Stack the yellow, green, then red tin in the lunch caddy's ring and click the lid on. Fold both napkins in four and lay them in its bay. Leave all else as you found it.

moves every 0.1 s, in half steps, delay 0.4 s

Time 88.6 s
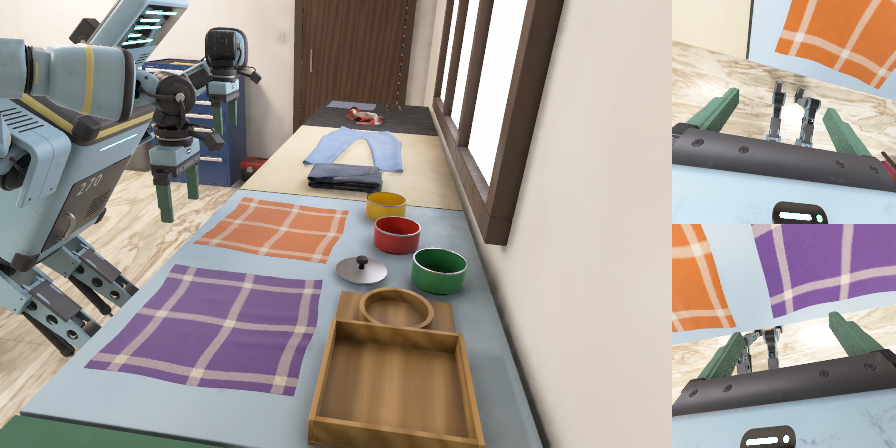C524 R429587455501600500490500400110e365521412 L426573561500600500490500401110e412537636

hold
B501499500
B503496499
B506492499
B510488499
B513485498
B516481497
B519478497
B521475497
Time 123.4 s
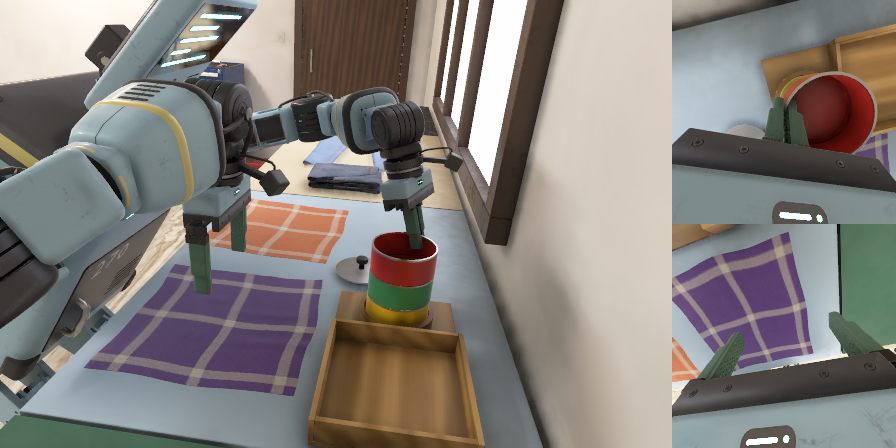C524 R465581389500600500482500402110e437542319 L542591433527595484445502416005e490551509

L500470500
L498446503
L480444525500496503500
L464460550501492506506
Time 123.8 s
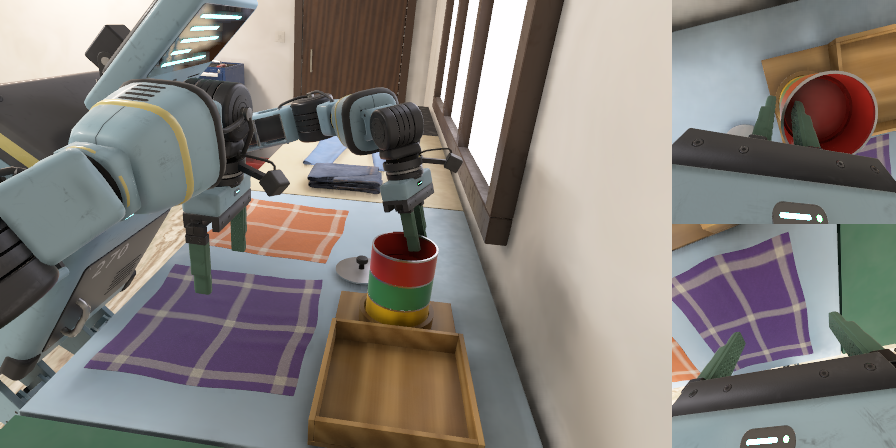C524 R465581389500600500482500402110e437542319 L542592433527595485445502417022e490551509

L456496570501488508500e487490569
L452530574504486511512e487506576
L456562567504484511500e490520568
L461580556504484511508
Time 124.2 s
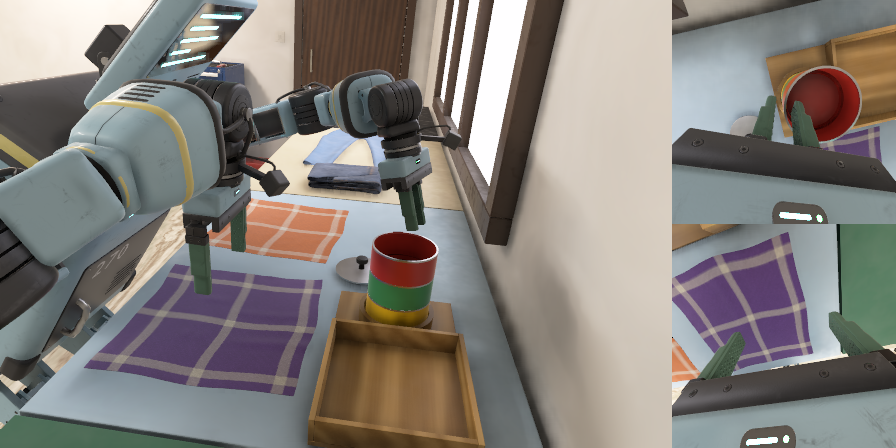C524 R465581389500600500482500402110e437542319 L539582436527595486447502415022e489547510

L464586553504486511500
L465584551504488511506
L470576545503488510500
L475562536502490507500
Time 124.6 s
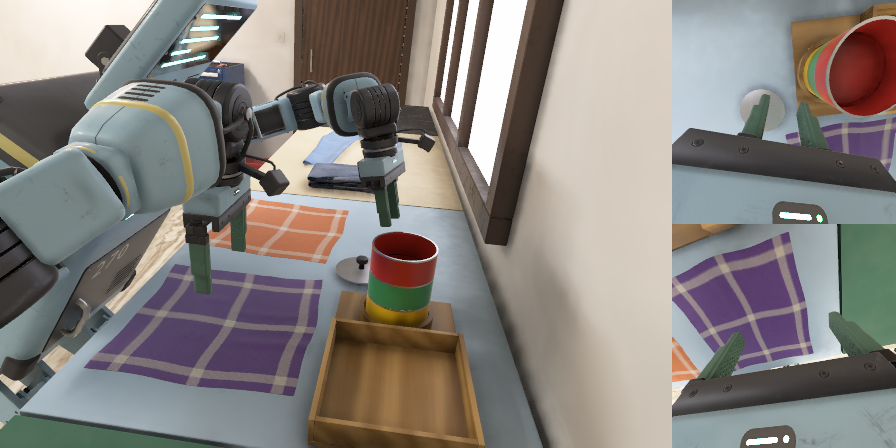C524 R465581389500600500482500402110e437543319 L529590451521597490456501410043e486547525

L487536520502494504500
L495512506e498496503
Le500492497
hold
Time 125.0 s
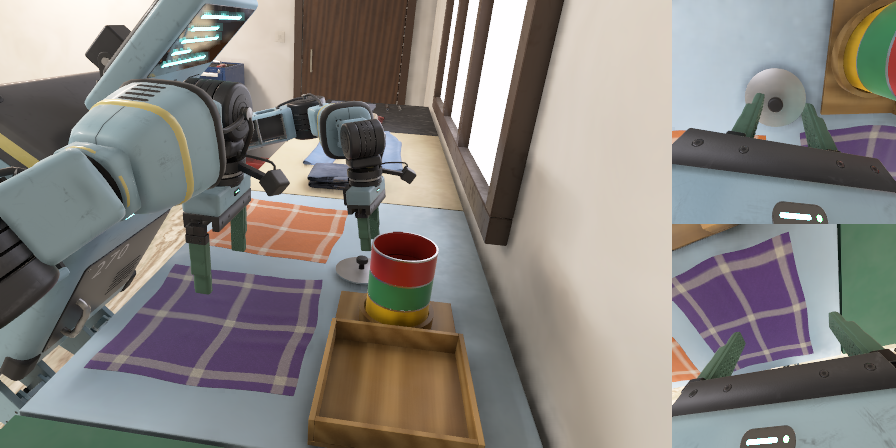C524 R465581389500600500482500402110e437543319 L522607462515599494465500406051e485556536

L500502500500500500495
L499522502
L498544503500500500497
L498554503
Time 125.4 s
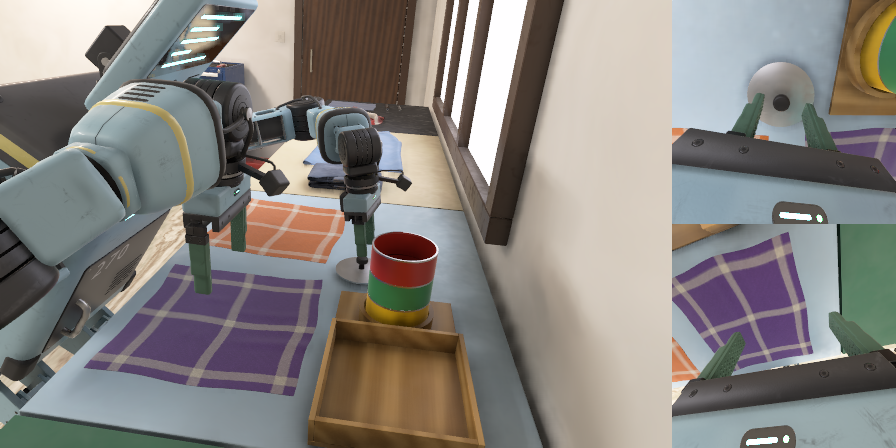C524 R465581389500600500482500402110e437543319 L521610463514599495466500406051e484557538

L499548502
L500528500
hold
hold
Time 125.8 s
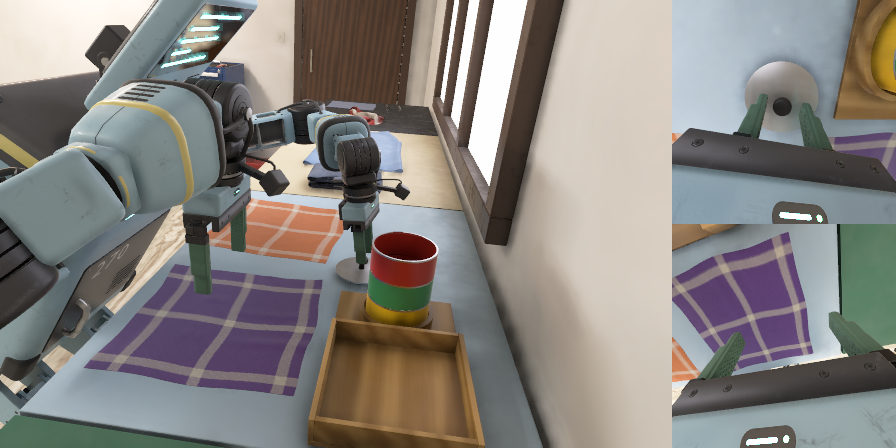C524 R465581389500600500482500402110e437543319 L521616464514599495466500406042e484559539

L500500500500500500460
L500500500500500500460
L500500500500500500462
hold
L500496500
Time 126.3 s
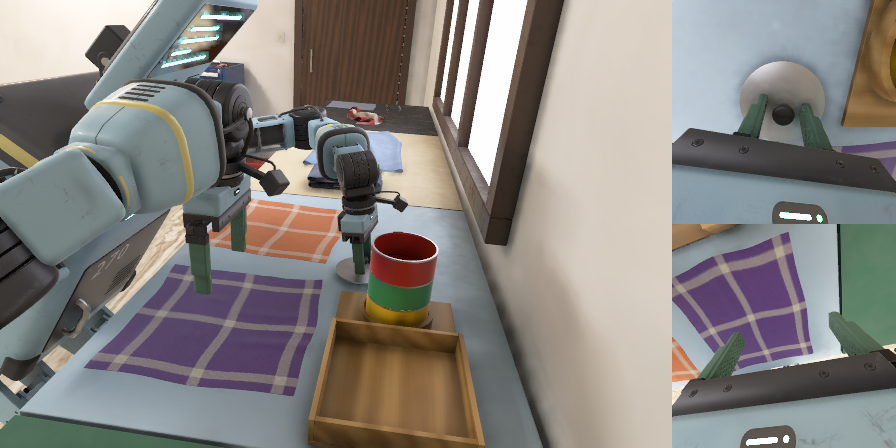C524 R465581389500600500482500402110e437543319 L521621464514599495466500406042e484563539

L500472500500502500500
L500444500500504500500e496470499
L501426498500506500500e494460498
L501418496500508500500
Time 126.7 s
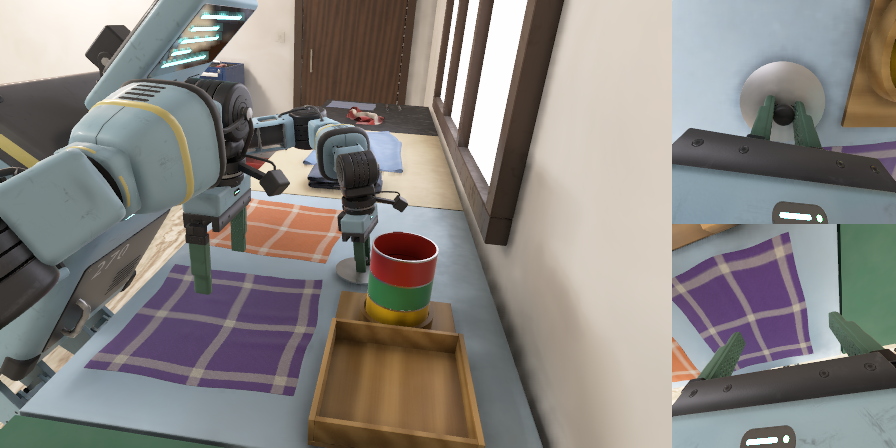C524 R465581389500600500482500402110e437543319 L521621464514599495466500406024e484563539

L501414488500508500500
L506410479500508500500
L509408472500508500500
L511408466500508500500e504456455
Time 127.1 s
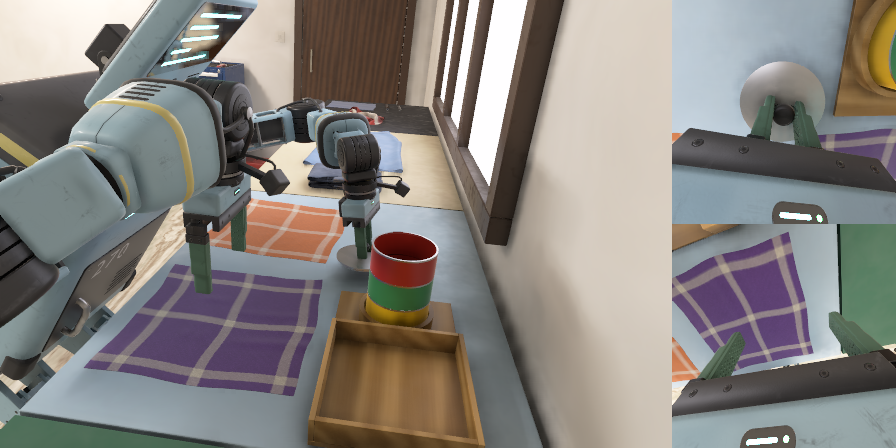C524 R465581389500600500482500402110e437542319 L521611464514599495464500407024e484557539

L514416453500510500500e505452441
L519430439500510500500
L526456421500510500500
L530482409500508500500
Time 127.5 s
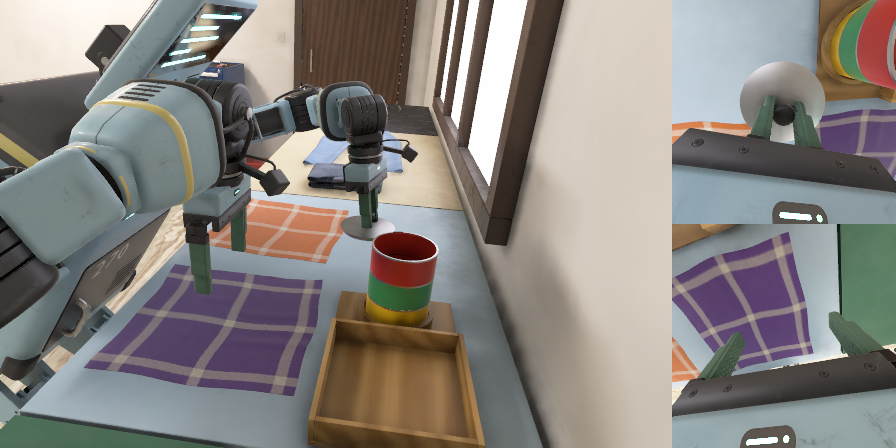C524 R465581389500600500482500402110e437542319 L522592460514599494458500409024e484550534

L531498405500508500500
L532502406500508497500
L528504415500508497500e496500404
L523504432498506499500e493500418
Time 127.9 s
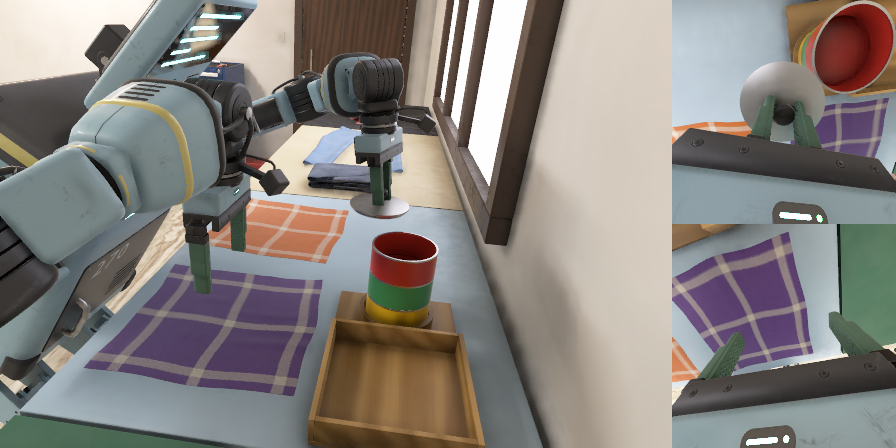C524 R465581389500600500482500402110e437542319 L526577447513599493452500412024e486542518

L515502461
hold
hold
L499500502
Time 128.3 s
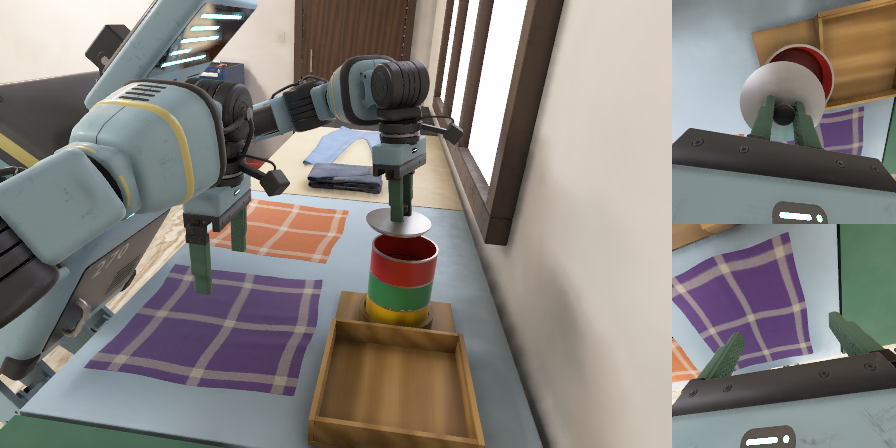C524 R465581389500600500482500402110e437542319 L532576427512599493446500416024e487542495

L500502500
L500514500
L502526501
L502530501
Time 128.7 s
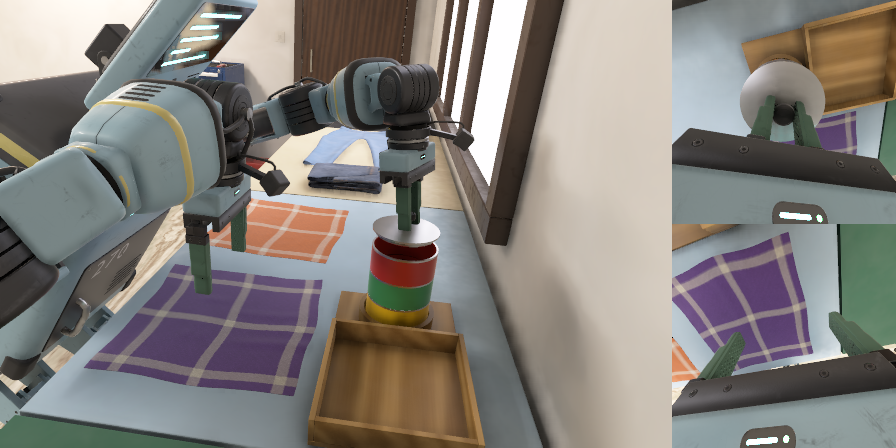C524 R465581389500600500482500402110e437542319 L534577422512599492445500416024e486542489

L500528500
L500522500
L500518500
L500518500
